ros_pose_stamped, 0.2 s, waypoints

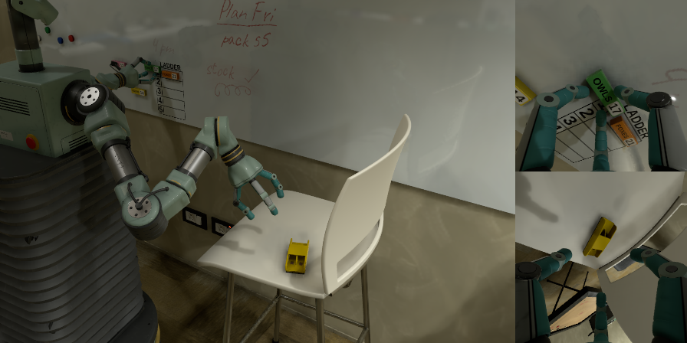R 127 -676 860, 11 -56 -82, 25 -79 57, 95, tips 0 -56 146, 48 28 146, -48 28 146. L 726 173 978, 99 -14 1, -1 0 100, 42, tips 0 30 145, 25 -15 146, -25 -15 146. Base. Camera -886 -1164 1521, 80 41 -44, 46 -89 0
right_pose: {position: {x: 0.1272, y: -0.6760, z: 0.8600}, orientation: {x: 0.945, y: 0.137, z: 0.015, w: 0.297}}
right_gripper: {position: 0.0953}
right_thumb: {thumb_x: 0.0000, thumb_y: -0.0557, thumb_z: 0.1463}
right_index: {index_x: 0.0480, index_y: 0.0278, index_z: 0.1463}
right_middle: {middle_x: -0.0482, middle_y: 0.0281, middle_z: 0.1464}
left_pose: {position: {x: 0.7258, y: 0.1734, z: 0.9777}, orientation: {x: 0.533, y: 0.462, z: 0.465, w: 0.535}}
left_gripper: {position: 0.0424}
left_thumb: {thumb_x: 0.0000, thumb_y: 0.0301, thumb_z: 0.1455}
left_index: {index_x: 0.0247, index_y: -0.0145, index_z: 0.1455}
left_middle: {middle_x: -0.0251, middle_y: -0.0145, middle_z: 0.1456}
base: {forward: 0.0000, left: 0.0000, turn_left: 0.000}

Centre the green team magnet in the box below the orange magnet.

right_pose: {position: {x: 0.1269, y: -0.6755, z: 0.8605}, orientation: {x: 0.945, y: 0.137, z: 0.015, w: 0.297}}
right_gripper: {position: 0.0954}
right_thumb: {thumb_x: 0.0000, thumb_y: -0.0555, thumb_z: 0.1463}
right_index: {index_x: 0.0484, index_y: 0.0279, index_z: 0.1463}
right_middle: {middle_x: -0.0476, middle_y: 0.0283, middle_z: 0.1467}
left_pose: {position: {x: 0.7303, y: 0.1757, z: 0.9577}, orientation: {x: 0.530, y: 0.457, z: 0.465, w: 0.542}}
left_gripper: {position: 0.0444}
left_thumb: {thumb_x: 0.0000, thumb_y: 0.0314, thumb_z: 0.1467}
left_index: {index_x: 0.0265, index_y: -0.0149, index_z: 0.1464}
left_middle: {middle_x: -0.0259, middle_y: -0.0152, middle_z: 0.1464}
base: {forward: 0.0007, left: 0.0006, turn_left: 0.000}
